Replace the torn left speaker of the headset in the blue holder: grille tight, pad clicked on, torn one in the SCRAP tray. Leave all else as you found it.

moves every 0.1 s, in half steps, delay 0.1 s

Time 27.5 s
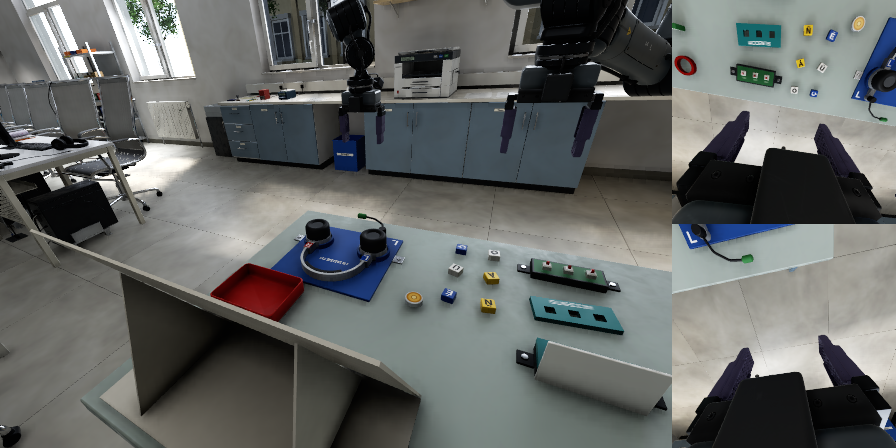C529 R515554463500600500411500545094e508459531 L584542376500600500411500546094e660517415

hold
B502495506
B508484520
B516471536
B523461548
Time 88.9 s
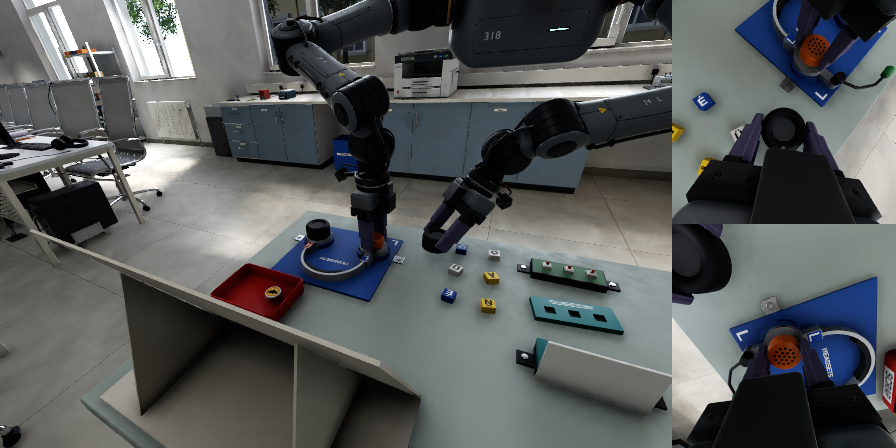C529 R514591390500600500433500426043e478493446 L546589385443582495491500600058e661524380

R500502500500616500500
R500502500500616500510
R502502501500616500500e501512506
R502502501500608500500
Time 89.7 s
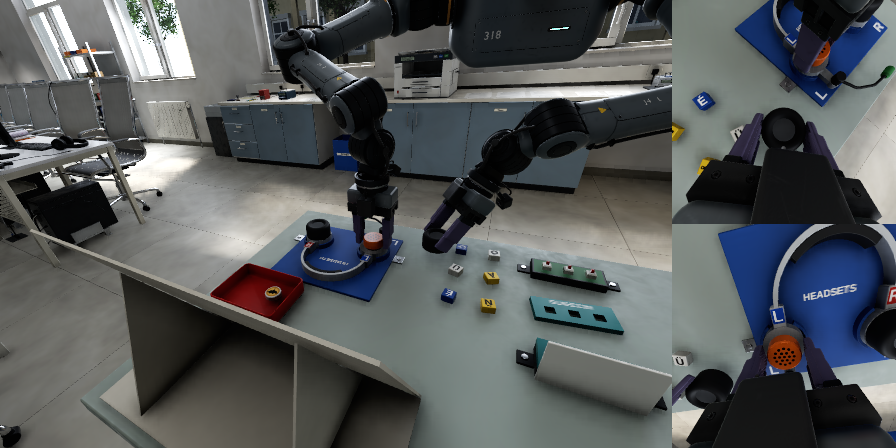C529 R514591390500600500411500546053e479497448 L546590385443582495491500600058e661524380

hold
hold
R500500500500452500500
R500500500500404500500e498488496
R500498500500388500500
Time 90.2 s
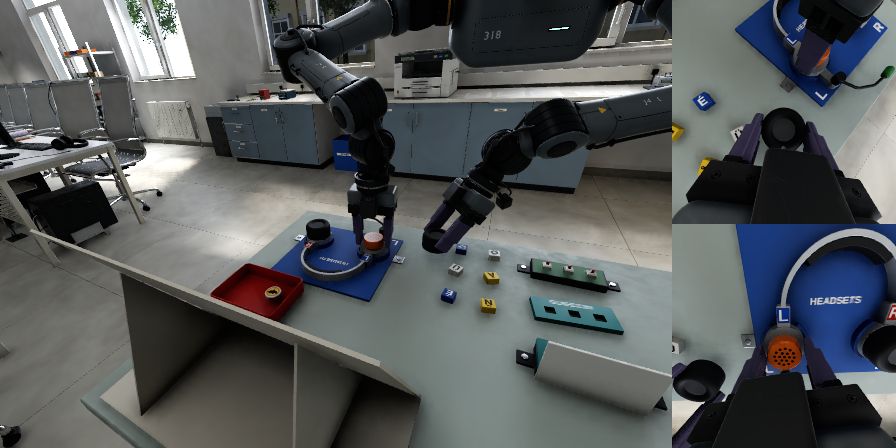C529 R514591390500600500402500521053e479497448 L546590385443582495491500600058e661524380

R500498500500386500500
R500500500500386500500e498482493
R500502500500388500500
R500500500500388500500
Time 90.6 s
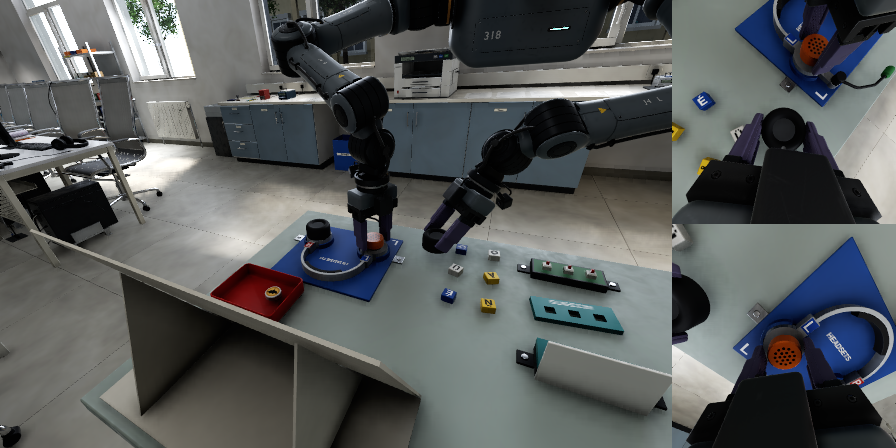C529 R514591390500600500421500439053e478494447 L546590385443582495491500600058e661524380

R502500501500386500500
R500500500500386500500
R500500500500388500500e499486494
R500500500500388500500
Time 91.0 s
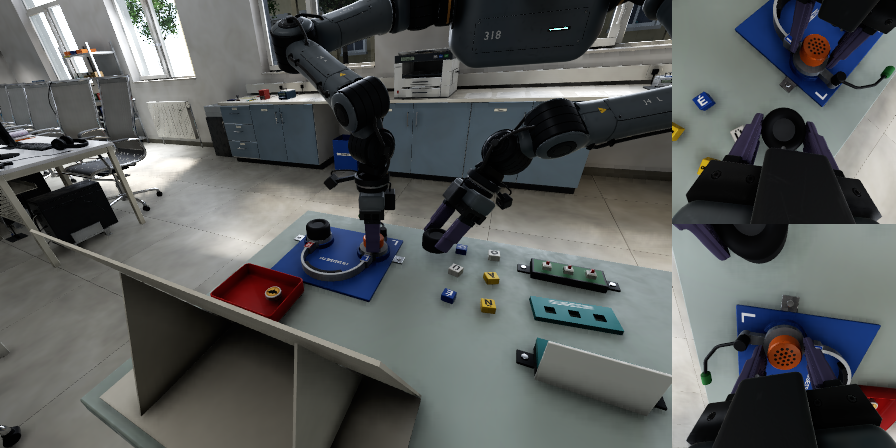C529 R514591390500600500496500400053e478492446 L546590385443582495491500600058e661524380

R501498498500386500500
R500500500500386500500e500484493
R500500500500388500500
R500500500500388500500
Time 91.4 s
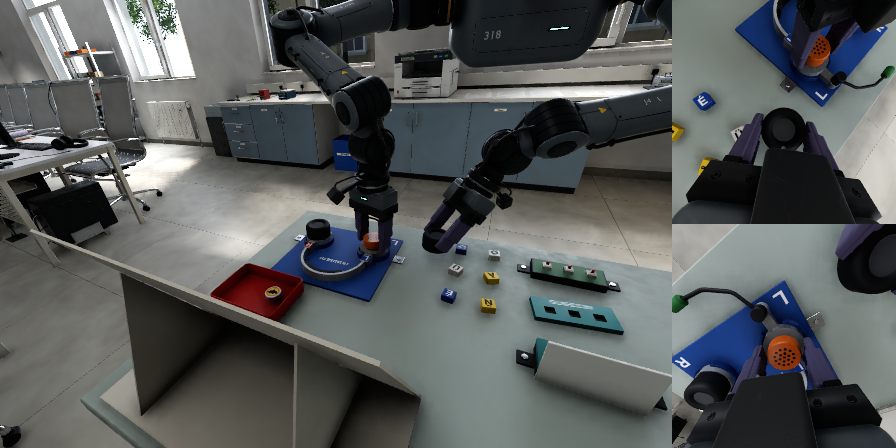C529 R514591390500600500575500433053e478488444 L546589385443582495491500600058e661524380

R500500500500386500500
R499500502500386500500e502484491
R498500499500388500500
R498500499500388500500
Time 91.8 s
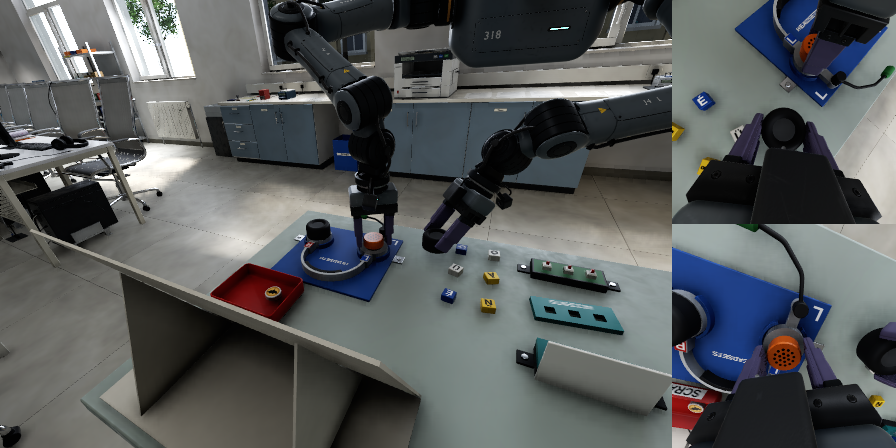C529 R514591390500600500599500515053e478485442 L546590385443582495491500600058e661524380

R500500500500388500500
R503500500500386500500e503480490
R502500501501386498500
R500498500501386498500
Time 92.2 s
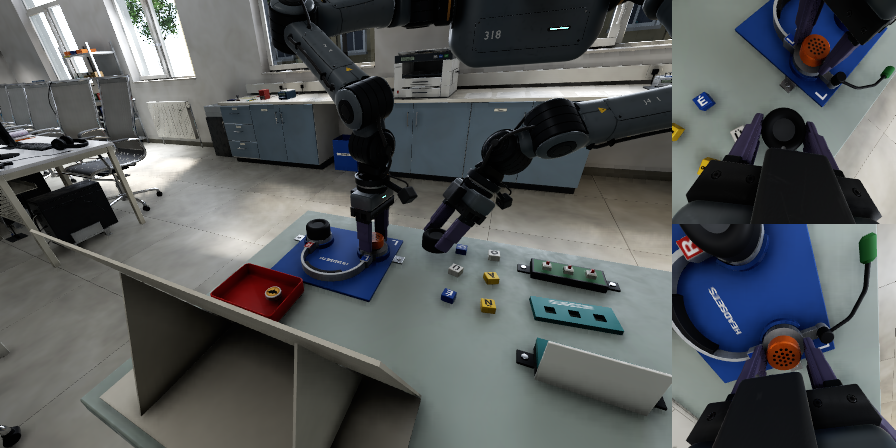C529 R514591390500600500552500585053e479482440 L546589385443582495491500600058e661524380

R499500502500396500482
R500500500500436500500
hold
R500500500500498500500
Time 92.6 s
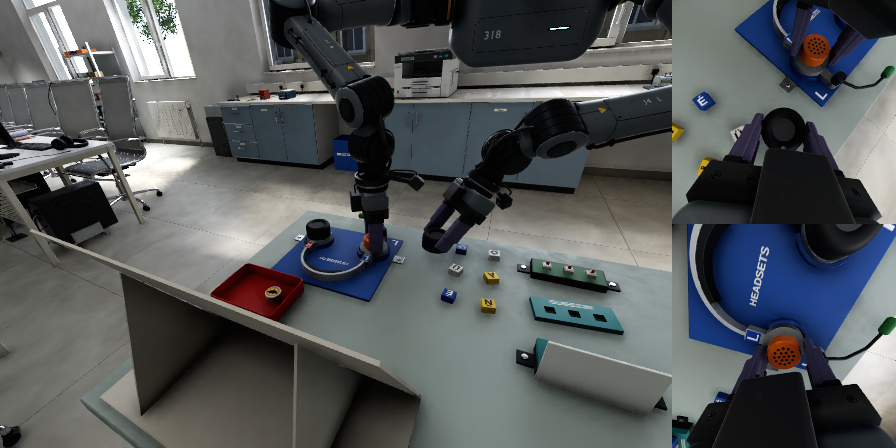C529 R514591390500600500493500600045e479479439 L546590385443582495491500600058e661524380

hold
hold
R500500500500508500500
R500500500500550500500
R500500500500594500500e497512508
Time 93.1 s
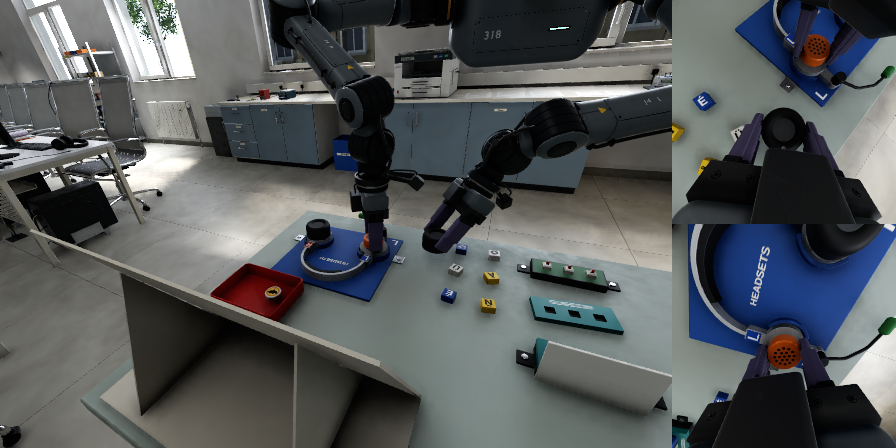C529 R514591390500600500496500600044e479479439 L546590385443582495491500600058e661524380

R500500500500612500500
R500502500500616500500
R500502500500616500500e498510506
R500500500500616500500
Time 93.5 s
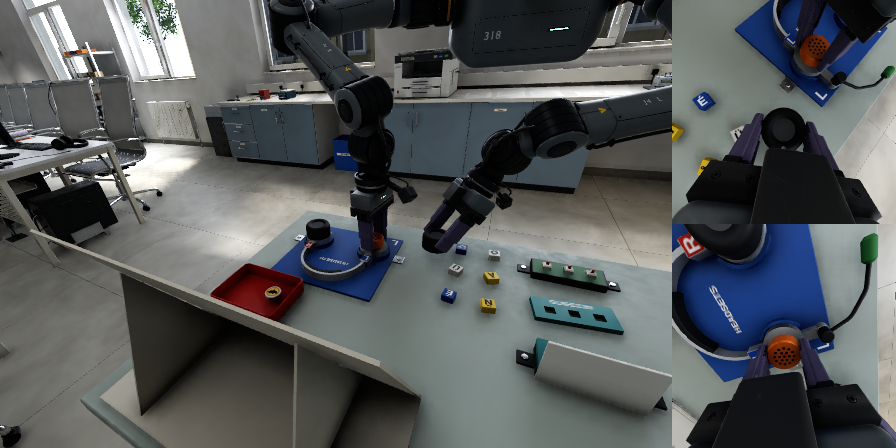C529 R514591390500600500569500572044e479483441 L546589385443582495491500600058e661524380

R500502500500616500500
R500502500500616500500
R500502500500616500500
R500502500500616500500
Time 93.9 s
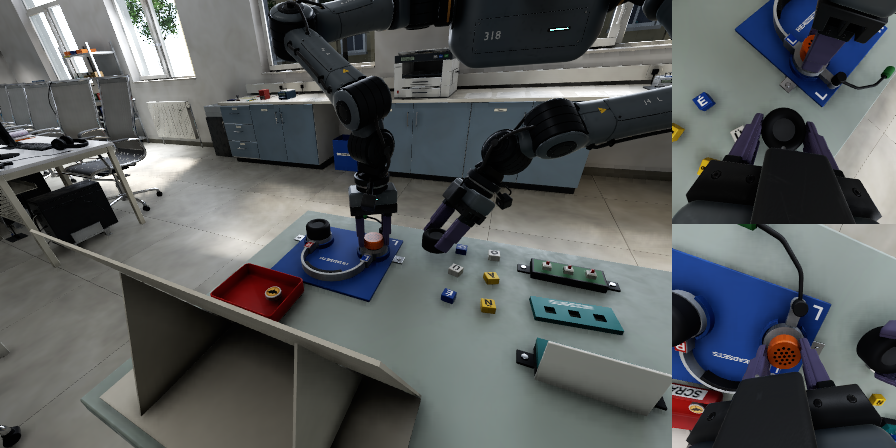C529 R514591390500600500600500491044e478486443 L546589385443582495491500600058e661524380

R500502500500616500500e500508503
R500502500500616500500
R502502501500616500500
R502502501500616500500
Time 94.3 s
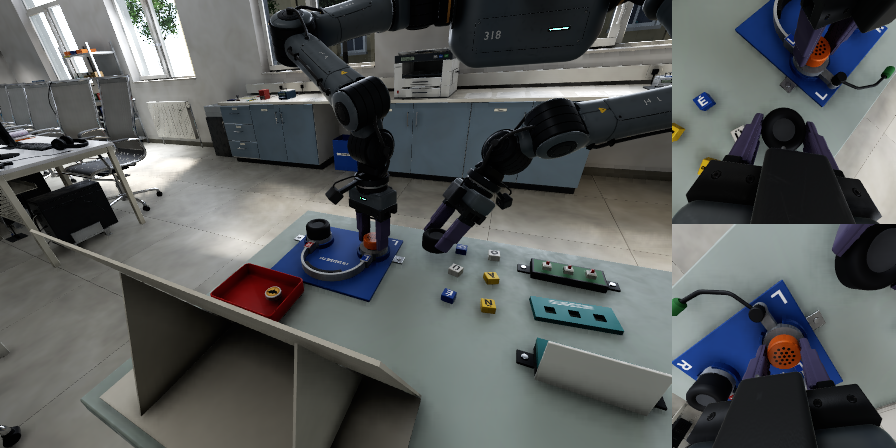C529 R514591390500600500555500417044e478489444 L546589385443582495491500600058e661524380

R500500500500616500500
R501500498500616500500
R501502498500616500500e502508501
R501502498500616500500
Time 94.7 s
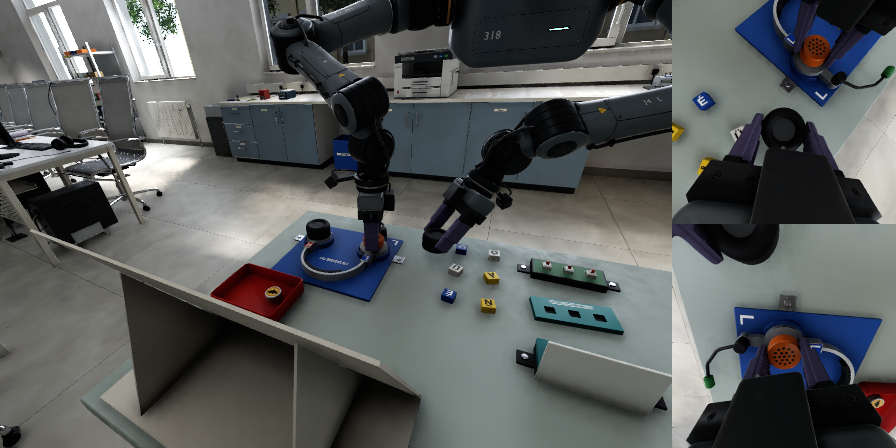C529 R514591390500600500469500405044e478493446 L546590385443582495491500600058e661524380

R500502500500616500500
R500500500500616500510
R500502500500616500500
R500502500500608500500e500508503
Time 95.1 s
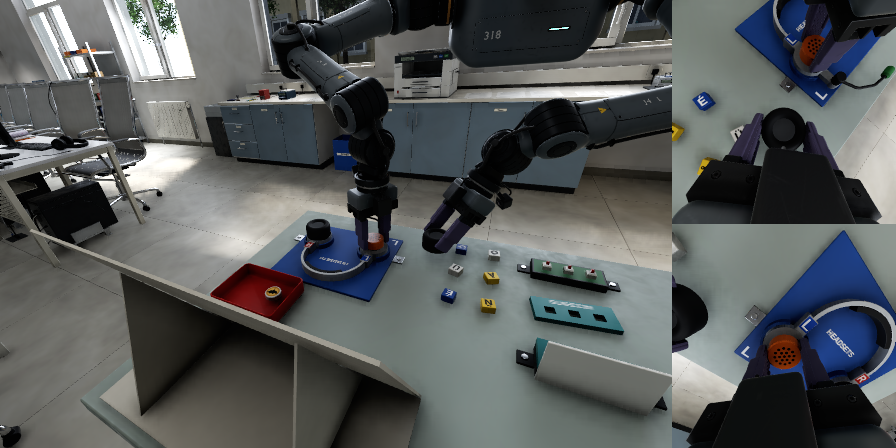C529 R514592390500600500406500465044e478495447 L546590385443582495491500600058e661524380

R500500500500566500500
R500500500500522500500
hold
hold
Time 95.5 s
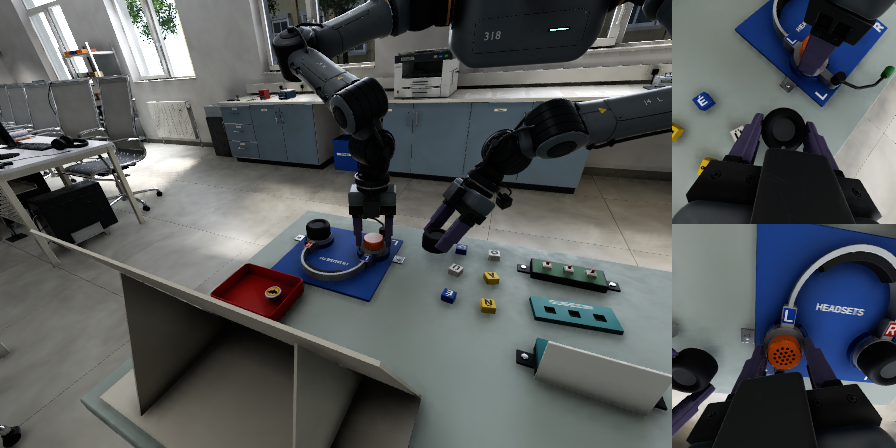C529 R514592390500600500401500516054e478496447 L546589385443582495491500600058e661524380

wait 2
R500500500500450500500
R500500500500400500500
R500500500500386500500
R500500500500384500500e499486494
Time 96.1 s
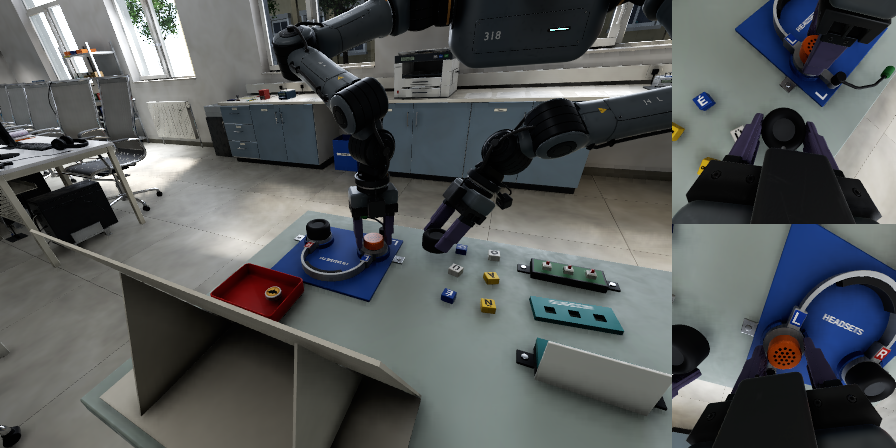C529 R514592390500600500402500478054e478496447 L546590385443582495491500600058e661524380

R500500500500384500500
R500500500500384500500
R500500500500384500500e499482492
R500500500500384500500
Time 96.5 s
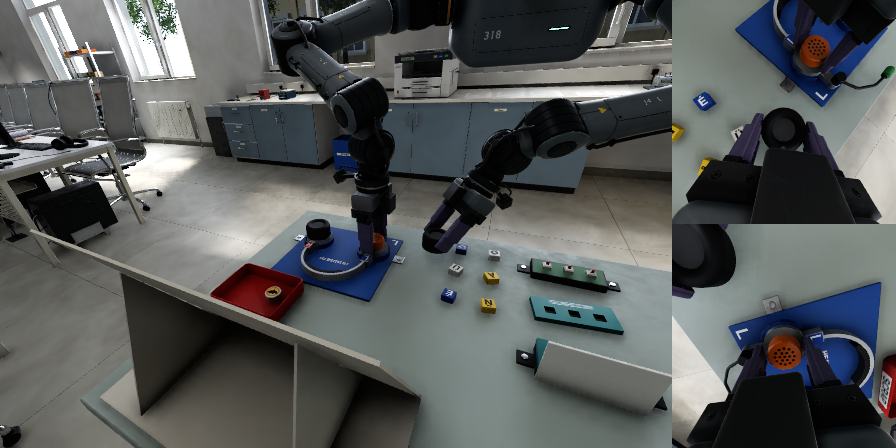C529 R514592390500600500456500410054e478493446 L546590385443582495491500600058e661524380

R500500500500384500500
R500500500500384500500
R500500500500384500500
R501500498500384500500e502486491
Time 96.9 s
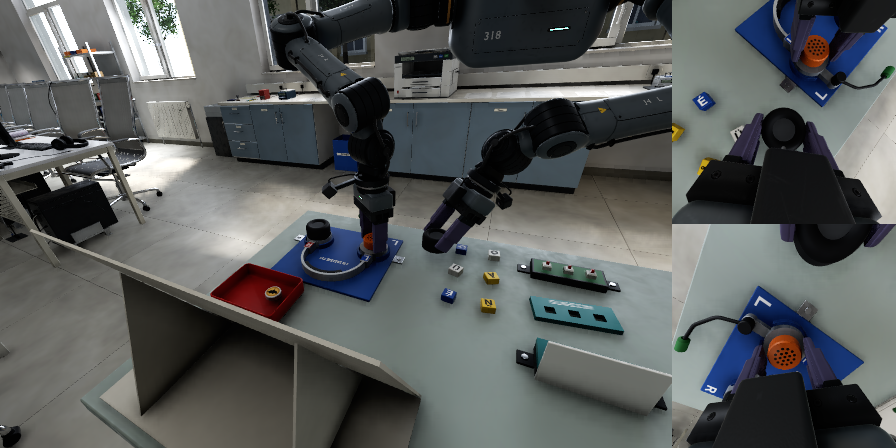C529 R514592390500600500543500410054e478490445 L546589385443582495491500600058e661524380

R500500500500384500500
R500500500500384500500
R500500500500384500500e502484491
R500500500500384500500
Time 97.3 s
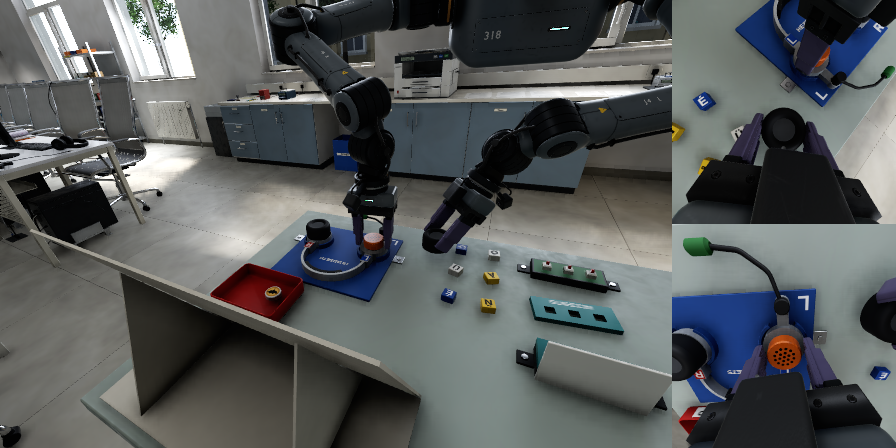C529 R514592390500600500597500477054e478487443 L546590385443582495491500600058e661524380

R500500500500384500500
R500500500500384500500e502482491
R500500500500384500500
R500498500500384500500
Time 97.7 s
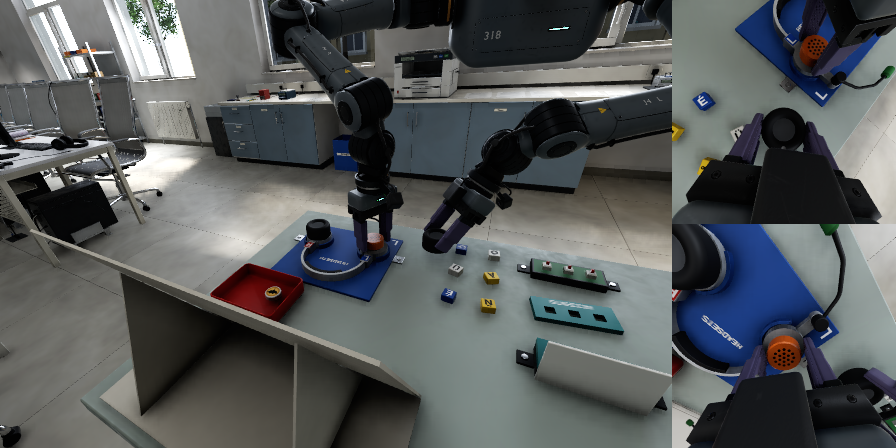C529 R514592390500600500578500562054e479483441 L546590385443582495491500600058e661524380

R500500500501384498500
R500500500501394498482e505478486
R500500500500434500500
hold
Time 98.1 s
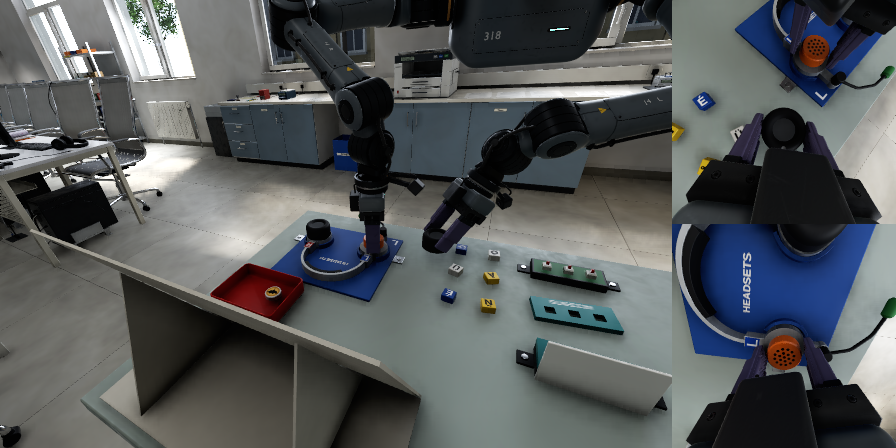C529 R514592390500600500504500600054e480479439 L546590385443582495491500600058e661524380

R502500501500498500500
R500500500
hold
R500500500500508500492
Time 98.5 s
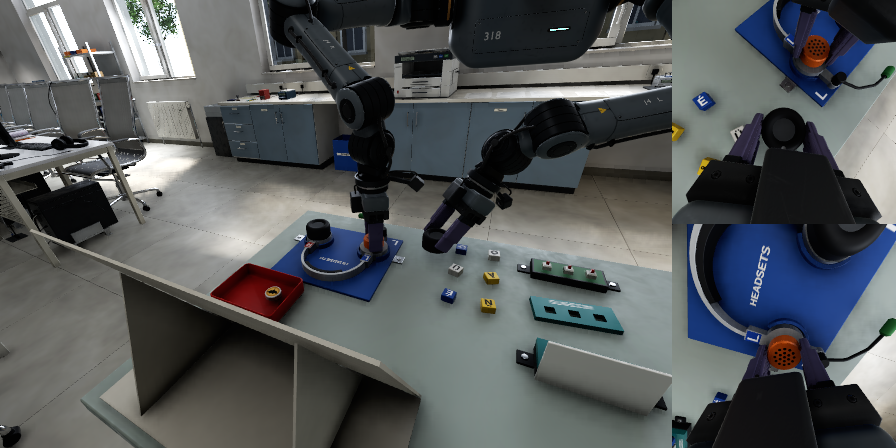C529 R514592390500600500494500600044e480479438 L546590385443582495491500600058e661524380

R500500500500550500500
R500500500500594500500
R500500500500612500500
R500500500500616500500
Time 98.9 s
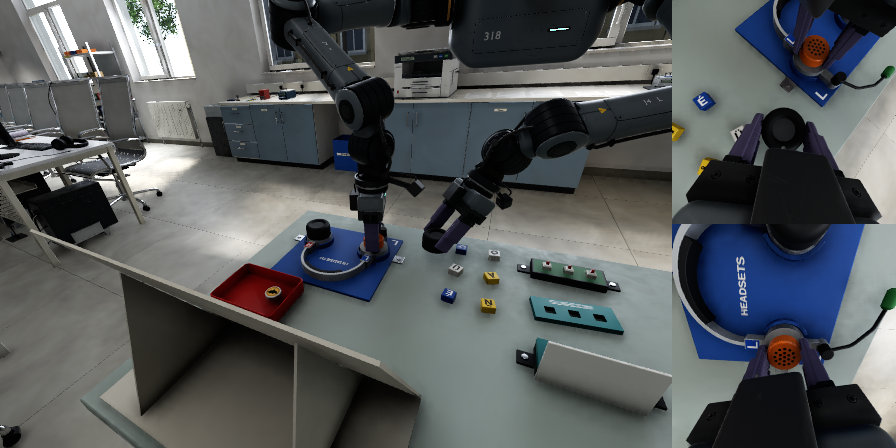C529 R514592390500600500531500595043e479481439 L546590385443582495491500600058e661524380

R500500500500616500500
R500500500500616500500e498510506
R500500500500616500500
R500500500500616500500
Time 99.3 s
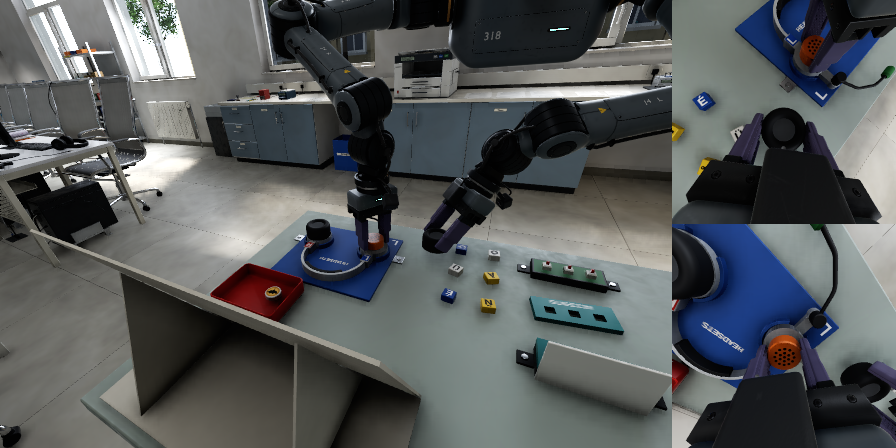C529 R514592390500600500594500535043e479484442 L546590385443582495491500600058e661524380

R500500500500616500500
R500500500500616500500
R500500500500616500500
R500500500500616500500e502508501
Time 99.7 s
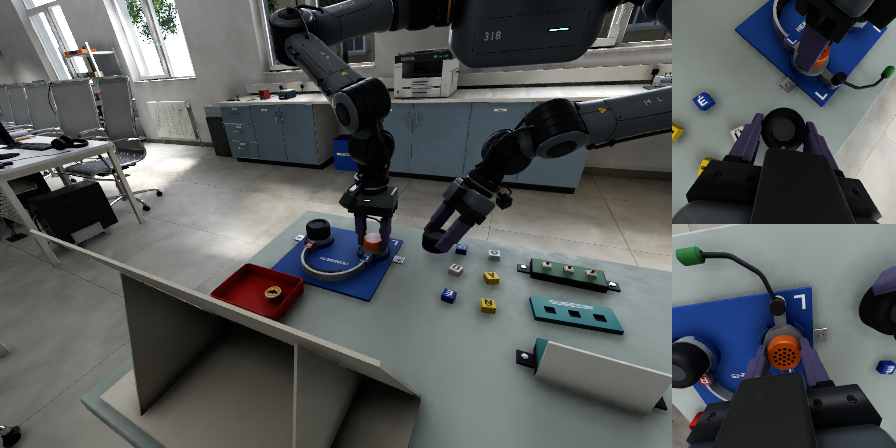C529 R514592390500600500586500449043e478488444 L546589385443582495491500600058e661524380

R500500500500616500500
R500500500500616500500
R500500500500616500500
R500500500500616500500
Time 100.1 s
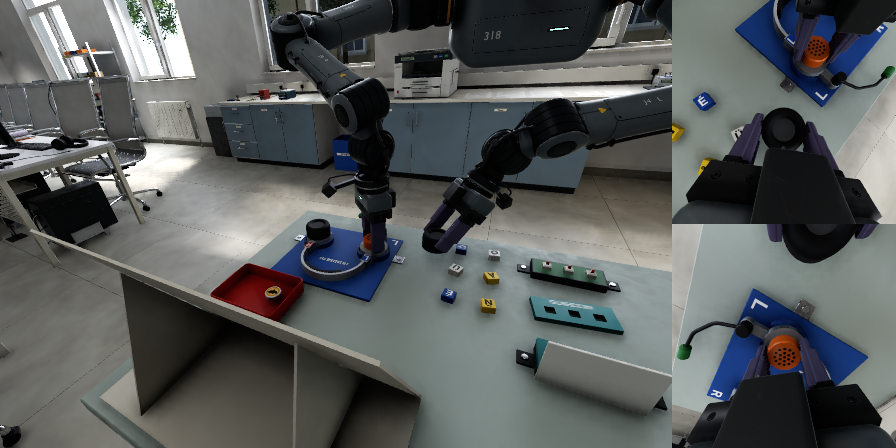C529 R514592390500600500513500401043e478491445 L546590385443582495491500600058e661524380

R500500500500616500500e502508501
R500500500500616500500
R500500500500616500500
R500500500500616500500
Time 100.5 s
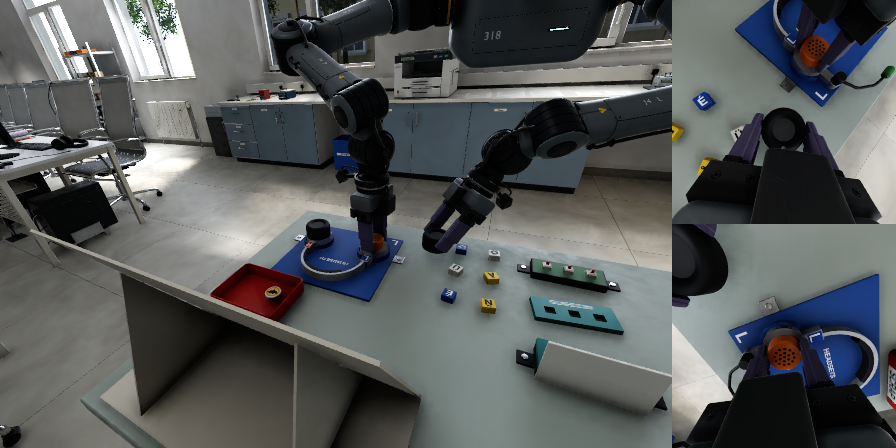C529 R514592390500600500423500436043e478494447 L546590385443582495491500600058e661524380

R500500500500616500500
R500500500500616500510e501510506
R500500500500616500500
R500500500500608500500
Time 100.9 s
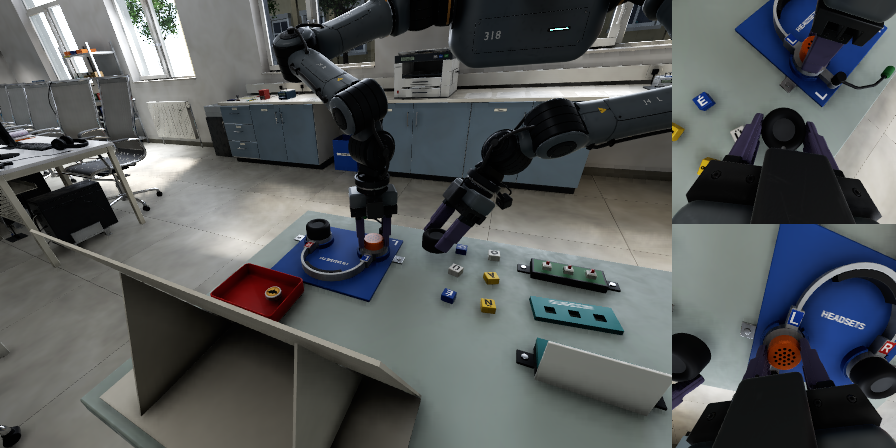C529 R514592390500600500400500509043e479497448 L546589385443582495491500600058e661524380

R500500500500566500500
R500500500500522500500
hold
hold
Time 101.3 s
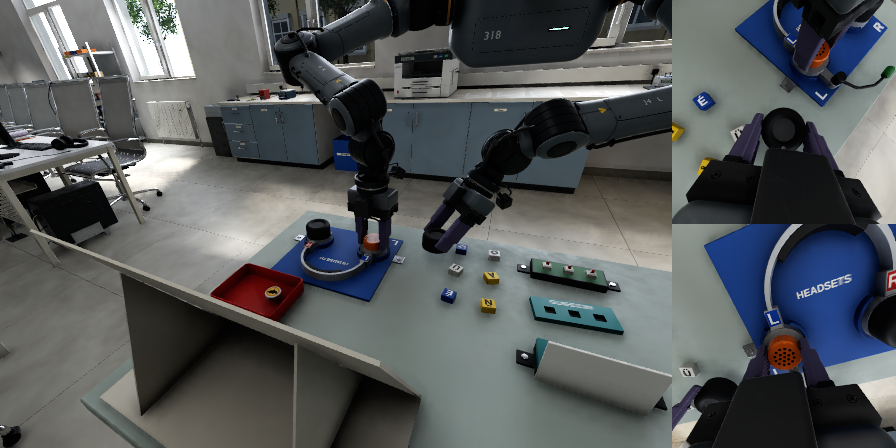C529 R514592390500600500418500557043e479499448 L546590385443582495491500600058e661524380

hold
hold
hold
R500500500500452500500e498490496
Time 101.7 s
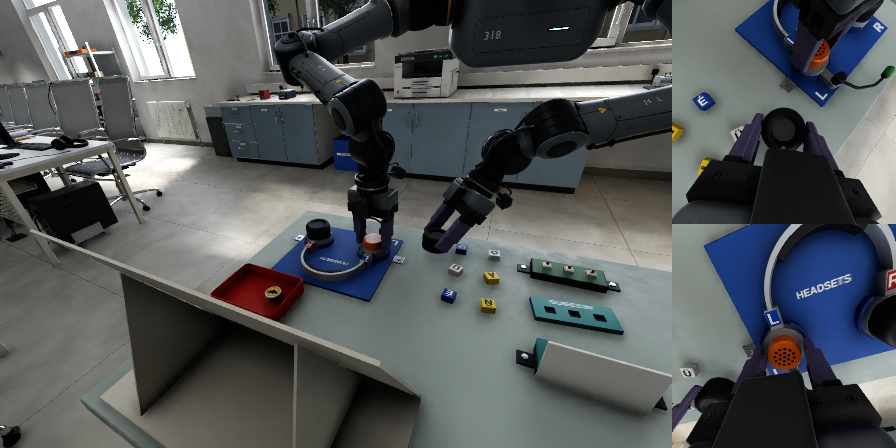C529 R514592390500600500418500557053e479499448 L546590385443582495491500600058e661524380

R500500500500404500500
R500500500500390500500
R500500500500390500500
R500500500500390500500e499482492
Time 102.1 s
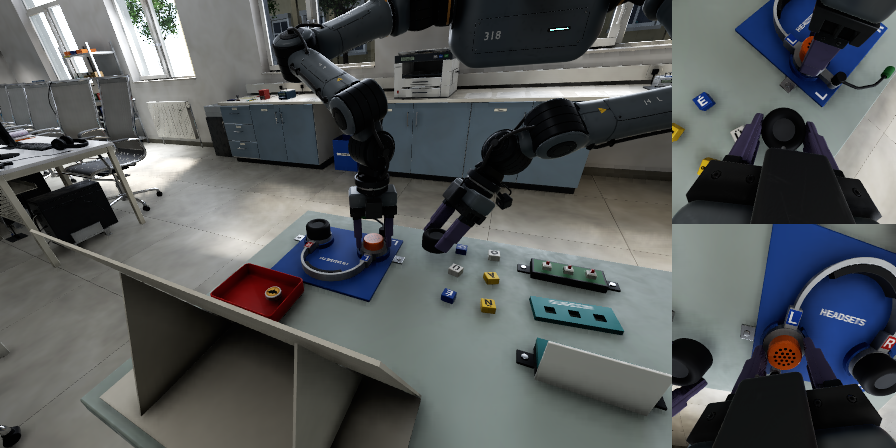C529 R514592390500600500400500493053e479497448 L546589385443582495491500600058e661524380

R500500500500388500500
R501498498500388500500
R502500501500390500500
R500500500500390500500
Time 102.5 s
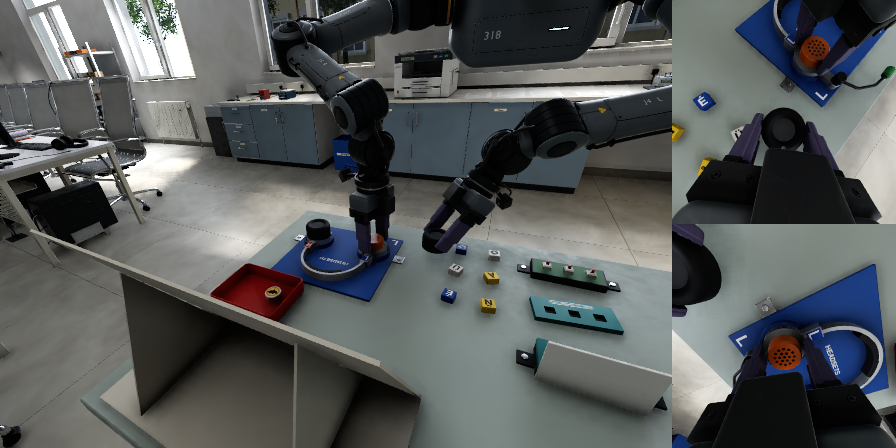C529 R514592390500600500440500420053e478494446 L546590385443582495491500600058e661524380

R500500500500388500500
R500500500500388500500e500482490
R500500500500388500500
R500498500500390500500
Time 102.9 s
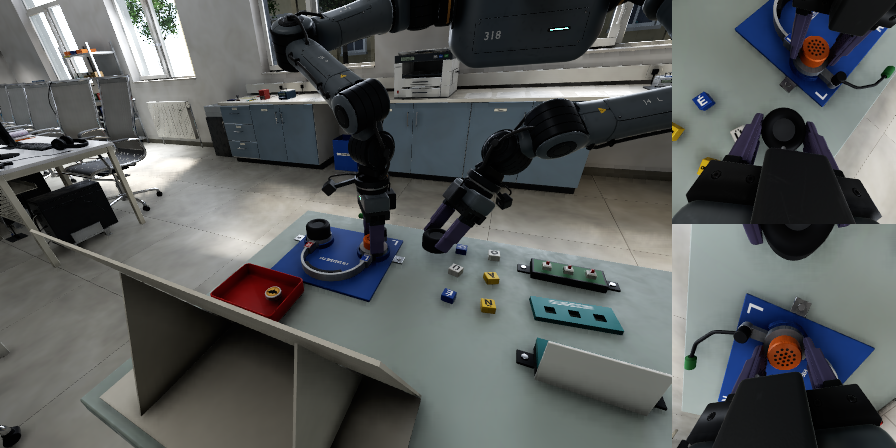C529 R514592390500600500523500403053e478491445 L546590385443582495491500600058e661524380

R500500500500390500500
R500500500500388500500
R500500500500390500500e500484493
R500500500500390500500
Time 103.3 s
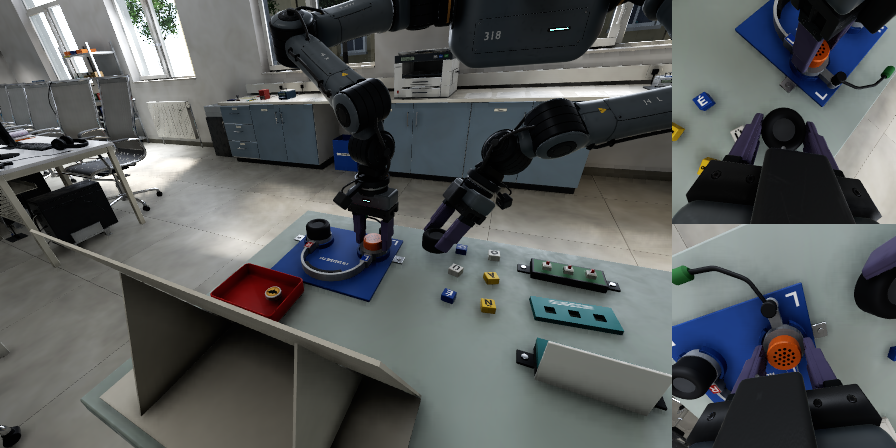C529 R514592390500600500588500453053e478489444 L546589385443582495491500600058e661524380

R500500500500396500482
R500500500500436500500
hold
R500500500500498500500
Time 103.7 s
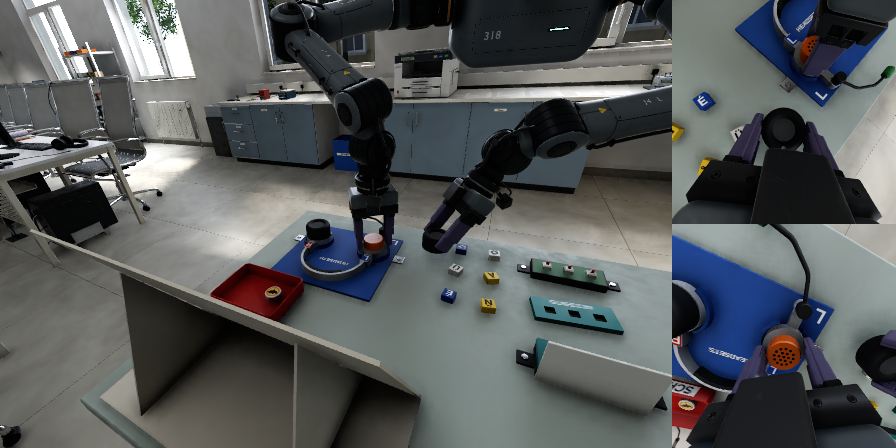C529 R514592390500600500599500512053e479486442 L546590385443582495491500600058e661524380

hold
hold
hold
hold
R500500500500508500500
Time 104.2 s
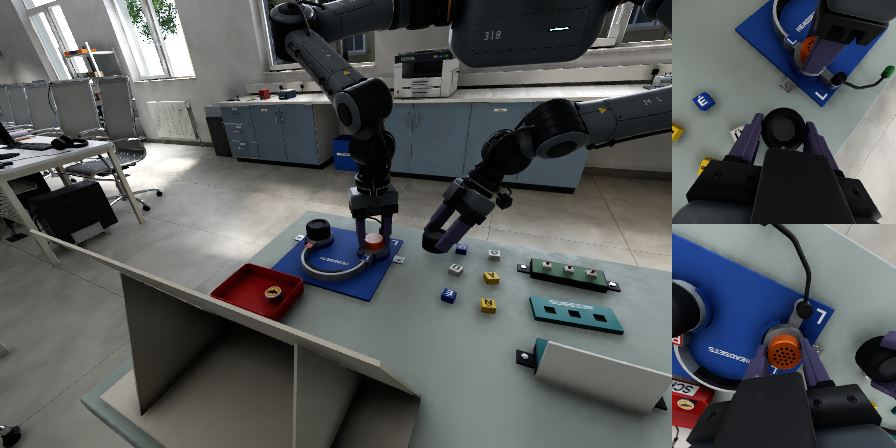C529 R514592390500600500599500512044e479486442 L546590385443582495491500600058e661524380

R500500500500546500500
R500500500500586500500e498506506
R500500500500604500500
R500500500500608500500
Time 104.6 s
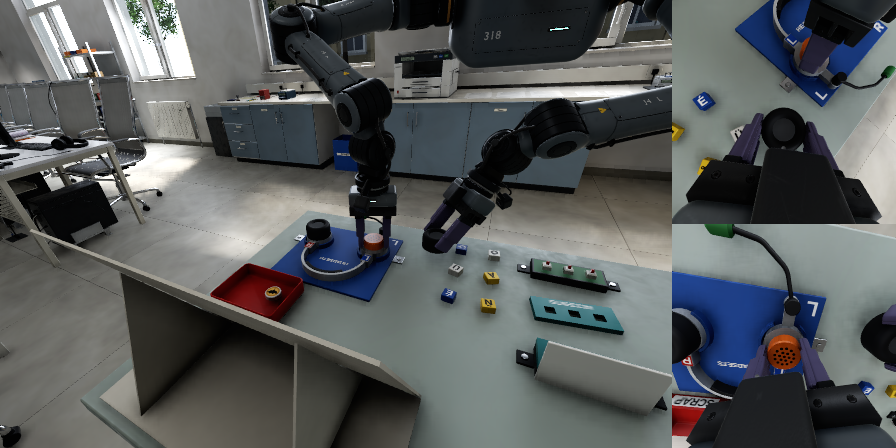C529 R514592390500600500597500477043e478487443 L546589385443582495491500600058e661524380

R500500500500608500500
R500500500500608500500
R500500500500608500500e499506504
R500500500500608500500
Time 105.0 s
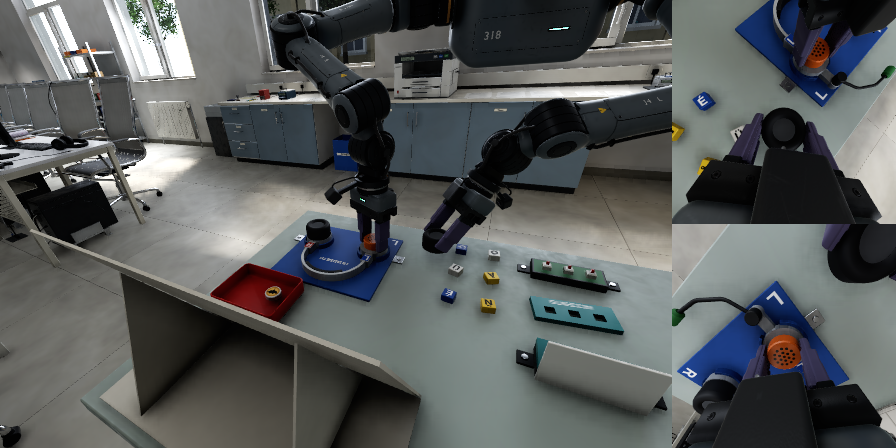C529 R514592390500600500549500413043e478490445 L546590385443582495491500600058e661524380

R501500498500606500500
R500500500500608500500
R500500500500608500500
R500500500500608500500e500506503
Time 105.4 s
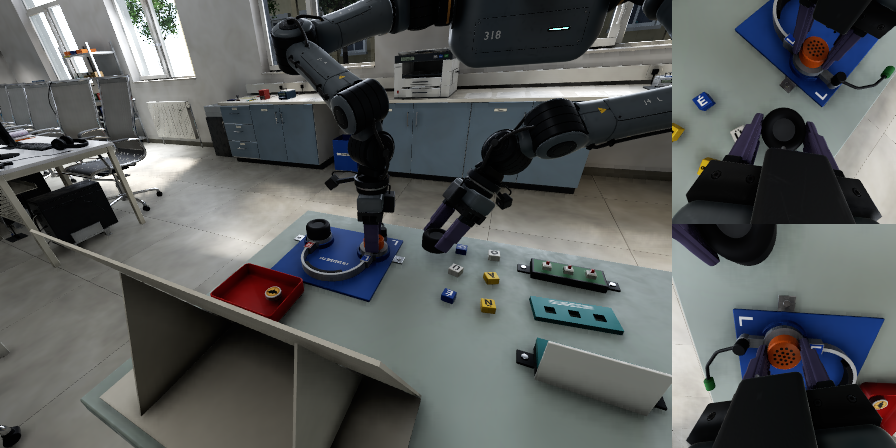C529 R514592390500600500468500405043e478493446 L546590385443582495491500600058e661524380

R500500500500608500500
R501500498500608500500
R500500500500608500500
R500500500500600500500
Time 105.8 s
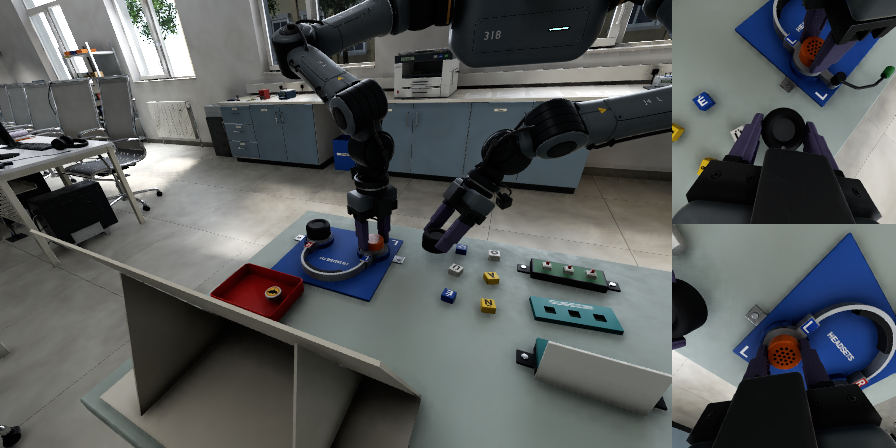C529 R514592390500600500408500460043e478495447 L546590385443582495491500600058e661524380

R500500500500562500500
hold
hold
hold
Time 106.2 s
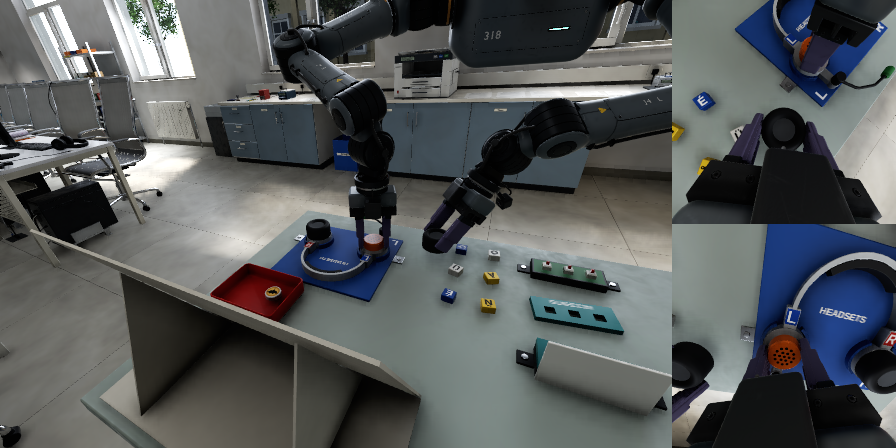C529 R514592390500600500400500507043e479497448 L546590385443582495491500600058e661524380

R500500500500508500500
R500500500500516500500
R500500500500520500500
R500500500500520500500
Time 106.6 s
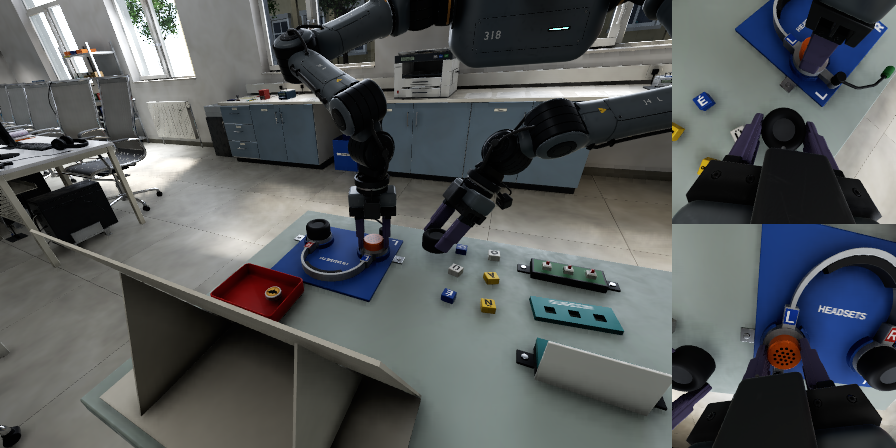C529 R514592390500600500401500513043e479497448 L546590385443582495491500600058e661524380

R500500500500520500500
R500500500500518500500
R500500500500514500500
R500500500500508500500
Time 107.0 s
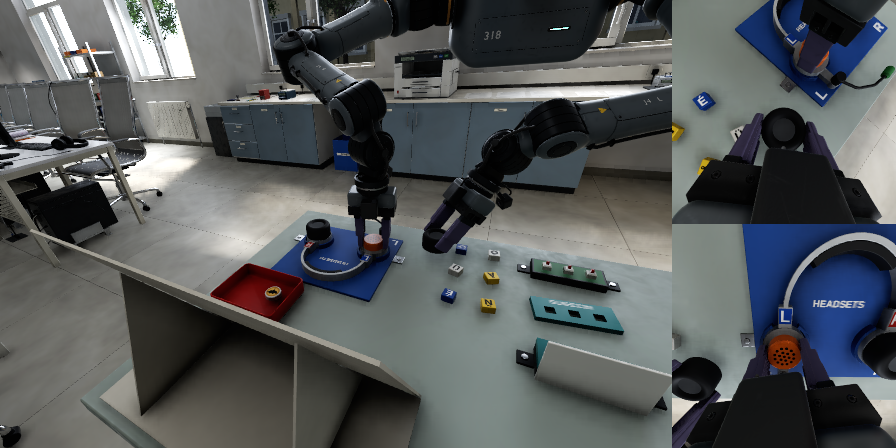C529 R514592390500600500404500528043e479498448 L546590385443582495491500600058e661524380

R500500500500506500500
R500500500500508500500
R500500500500508500500e501496496
R500500500500508500500e501496496
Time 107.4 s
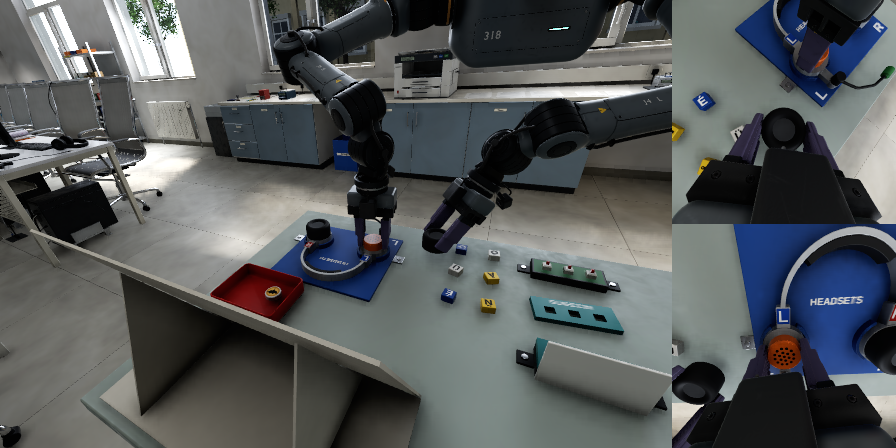C529 R514592390500600500406500533043e479498448 L546590385443582495491500600058e661524380

R502500501500512500500e501496496
R502500501500518500500
R502500501500516500500
R502500501500510500500
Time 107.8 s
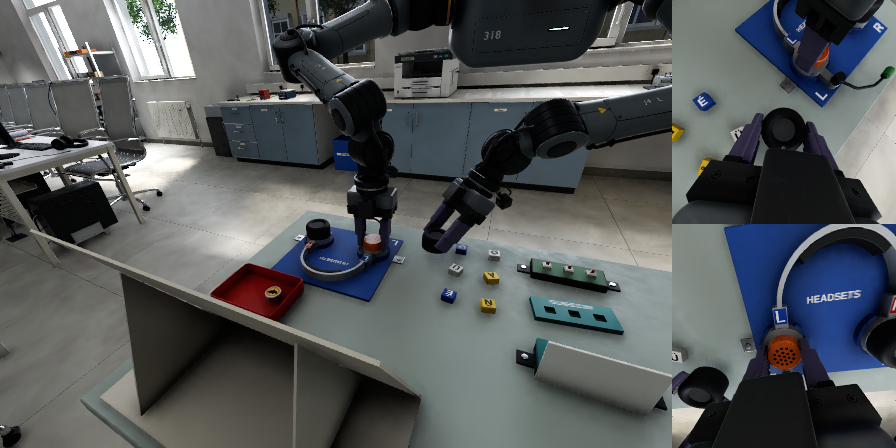C529 R514592390500600500409500542043e479497448 L546590385443582495491500600058e661524380

R500500500500498500500
hold
R500500500
hold
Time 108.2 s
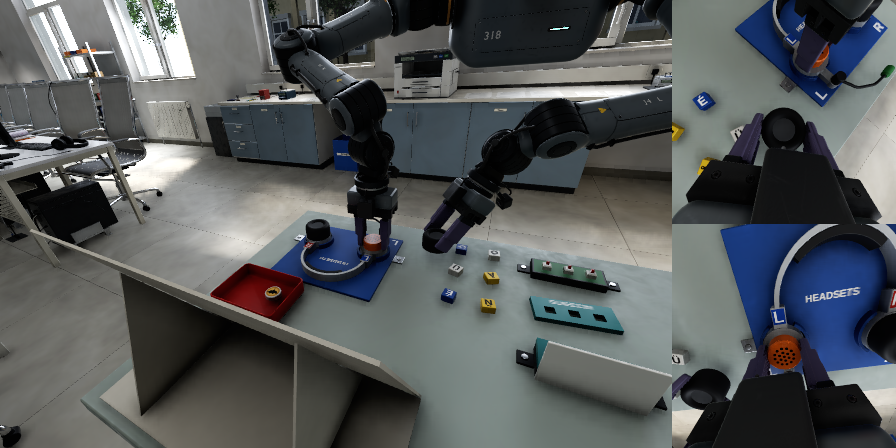C529 R514592390500600500410500543043e479497448 L546590385443582495491500600058e661524380

hold
R500500500500498500512
hold
R500500500500500500500
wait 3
